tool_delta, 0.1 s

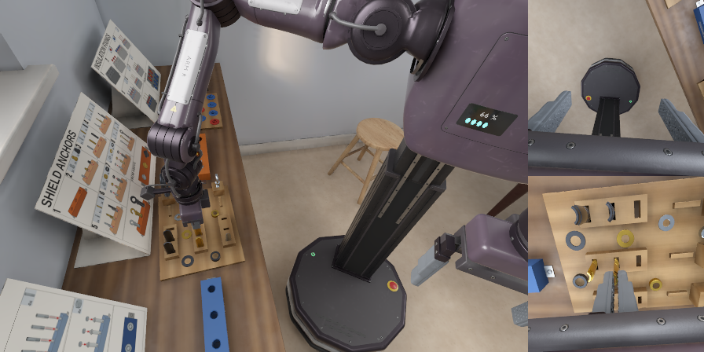R -151 640 396, 0 100 0, -26 0 97, 5. L 275 345 120, 0 100 0, -92 0 39, 110. Base. Camera 730, 4 75 67, 100 -5 0

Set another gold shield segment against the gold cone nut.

R499503471500500503496 L500500500500500500500 B500500500
